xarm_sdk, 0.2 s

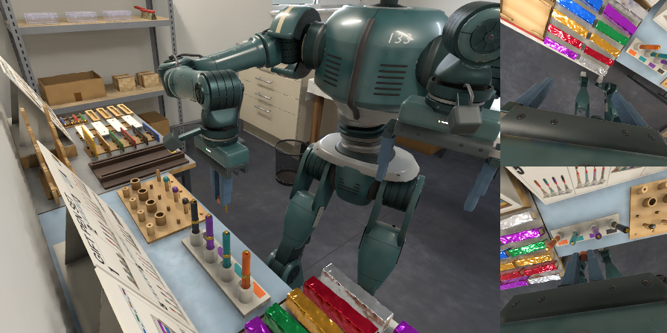R 460 -117 992, 0 0 -100, -27 -96 0, 15. L 371 200 1102, 0 0 -100, 0 -100 0, 110. Base. Camera 837 224 1355, -70 -51 -51, -60 80 2
right.set_servo_cartesian([459.6, -117.0, 991.5, 180.0, 0.0, -15.7])
right.set_gripper_position(115)
left.set_servo_cartesian([371.4, 200.2, 1101.6, -180.0, -0.1, 0.1])
left.set_gripper_position(850)
base.move(0.0, 0.0, 0.0)

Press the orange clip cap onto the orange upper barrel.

right.set_servo_cartesian([477.4, -71.4, 991.5, 180.3, -0.2, -15.3])
right.set_gripper_position(0)
left.set_servo_cartesian([371.4, 200.3, 1101.2, -180.0, 0.0, 0.1])
